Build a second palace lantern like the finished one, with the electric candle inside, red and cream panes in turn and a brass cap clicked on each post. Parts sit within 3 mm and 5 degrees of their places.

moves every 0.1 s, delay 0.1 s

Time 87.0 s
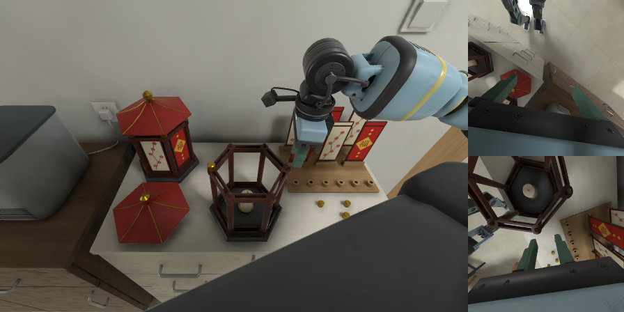C546 R541587332500600501513499599035e615545312 L428552258500600500408500461110e367521216 E477546

R548521504500496500500
R542531503500496500500
R534540502500496499500
R523547501500497499500
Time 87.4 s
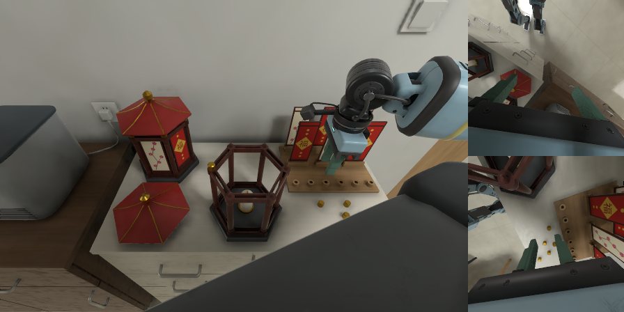C546 R562597334500600500507500600035e630545297 L428552258500600500408500461110e367521216 E477546

R516551502500497500500
R509552501500497500500
R504552500500497500500
R501544500
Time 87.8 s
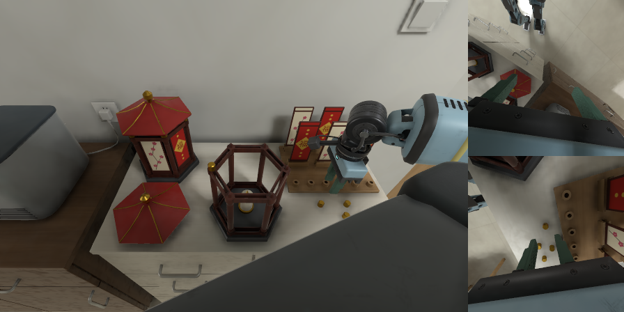C546 R570619334501600500502500600035e632547293 L428552258500600500408500461110e367521216 E477546

R500535500500499500500
R499519500501499500500
R500506500
hold
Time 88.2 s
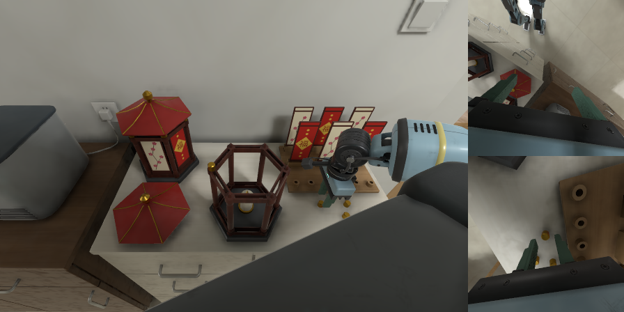C546 R570634334501600500499500600035e630551295 L428552258500600500408500461110e367521216 E477546

R500500500
hold
hold
R500508499
R499515499
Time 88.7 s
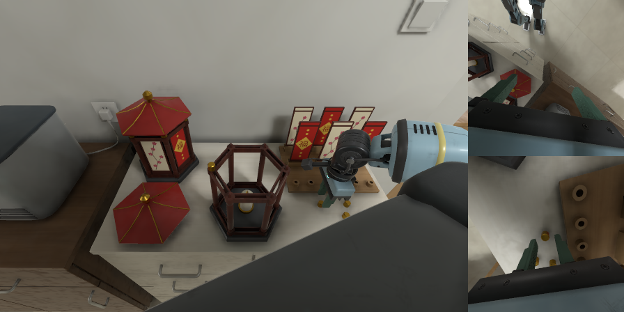C546 R570634334501600501499499600035e630551295 L428552258500600500408500461110e368521216 E477546

R499514499
R500510500
hold
R500501500
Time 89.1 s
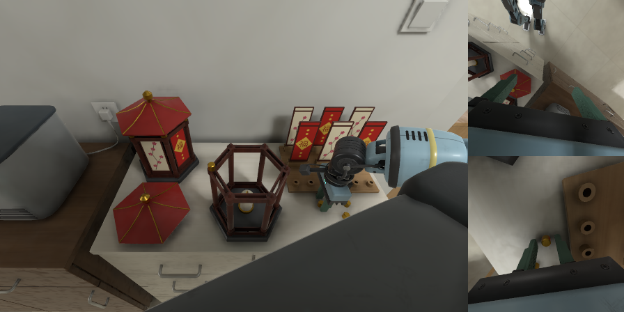C546 R570640334501600500499500600035e629553296 L428552258500600500408500461110e367521216 E477546

R500500500500499501465
Re500496501
hold
hold
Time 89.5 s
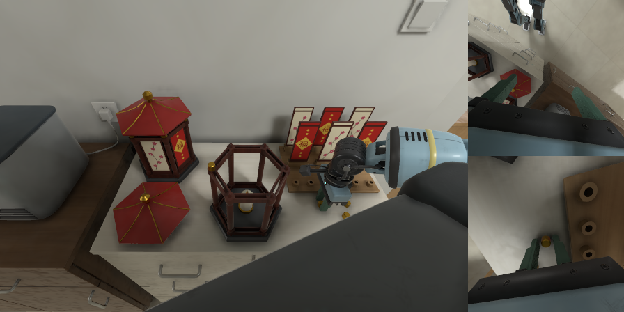C546 R570640334500600500498500600020e629553296 L428552258500600500408500461110e367521216 E477546

R500498499
R500487499
R500473500
R499461501
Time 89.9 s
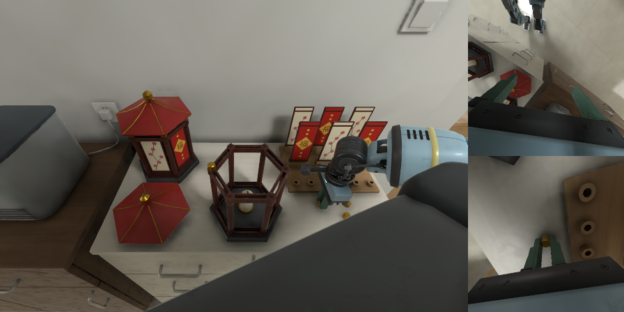C546 R570638334500600500498500600016e630552296 L428552258500600500408500461110e367521216 E477546

R498453500
R494450501
R490452502
R483454504499501499500
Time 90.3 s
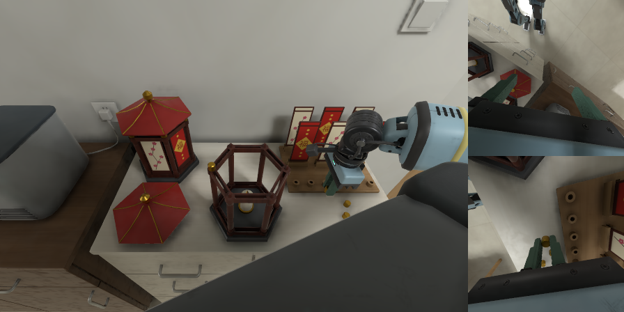C546 R569618334500600501498499600016e632547293 L428552258500600500408500461110e367521216 E477546

R476457506
R468462507
R462469508e474498532
R458475509
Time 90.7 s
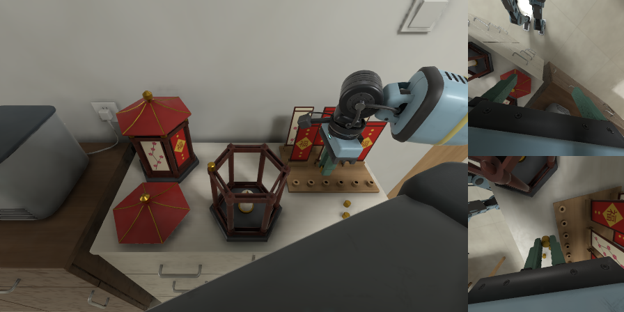C546 R559599336501600500499500600016e627547300 L428552258500600500408500461110e367521216 E477546

R455479510
R453483510
R453484510
R452485510
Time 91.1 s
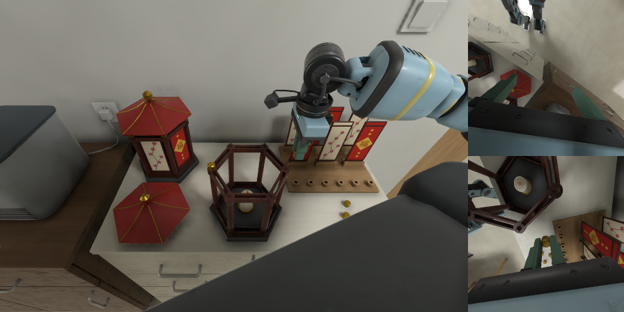C546 R539590340501600500499500600016e611546315 L428552258500600500408500461110e367521216 E477546

R452487510
R452489510e456493521
R451491510
R452493510
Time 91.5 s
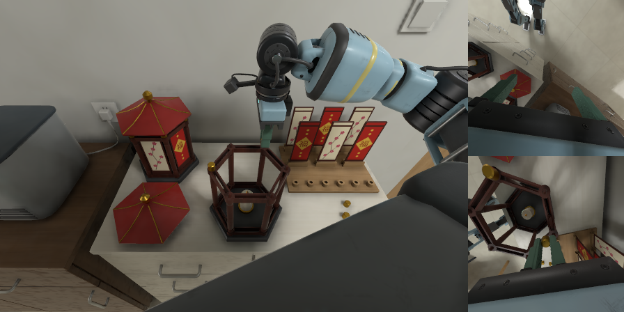C546 R518584344501600500500500600016e591544326 L428552258500600500408500461110e368521216 E477546

R455496509
R471507506
R488516503
R498513501
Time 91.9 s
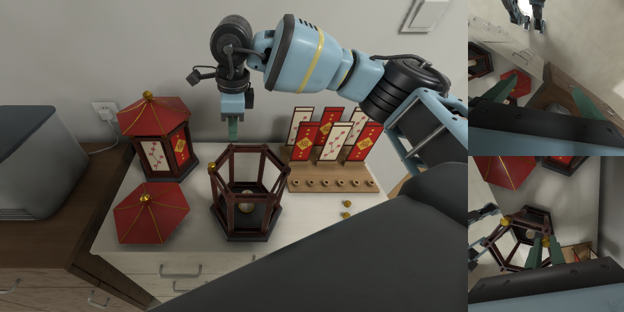C546 R500583348501600500499500600016e574543331 L428552258500600500408500461110e368521216 E477546

R500505500
R500501500
hold
hold
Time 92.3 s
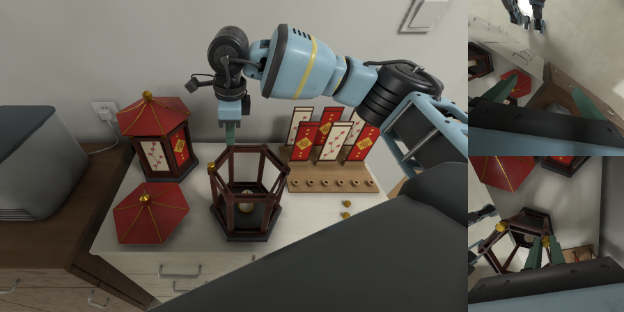C546 R499586348500600500499500600016e573545331 L428552258500600500408500461110e367521216 E477546

hold
R501501500
R501502500
R501504500
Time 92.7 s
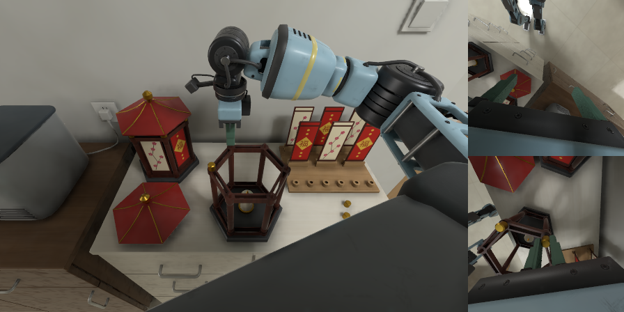C546 R499587348500600500499500600016e573545331 L428552258500600500408500461110e368521216 E477546

R500505500
R500505500
R500504500
R500504500
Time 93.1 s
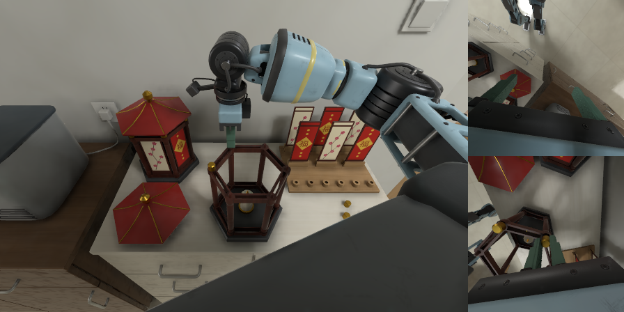C546 R499589348500600500499500600016e573546331 L428552258500600500408500461110e368521216 E477546

R500505500
R500505500
R500505500
R501506500
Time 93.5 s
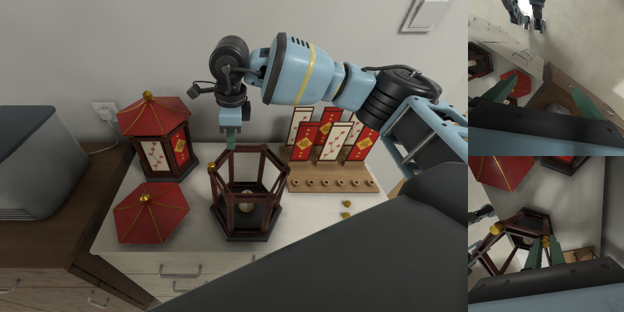C546 R499590348500600500499500600016e573547331 L428552258500600500408500461110e368521216 E477546

R501509500
R501510500
R501510500
hold
hold
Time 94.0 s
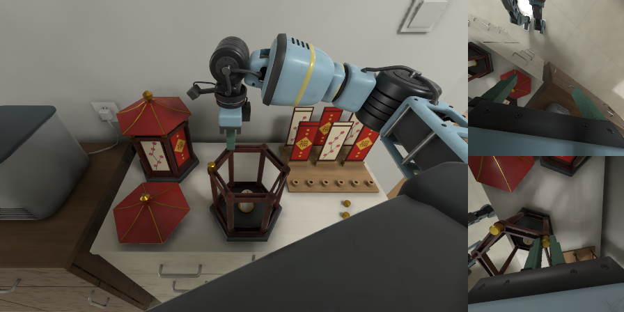C546 R499591348500600500499500600016e574547331 L428552258500600500408500461110e367521216 E477546

R501506500
R501502500499500500515
hold
R500500500
hold
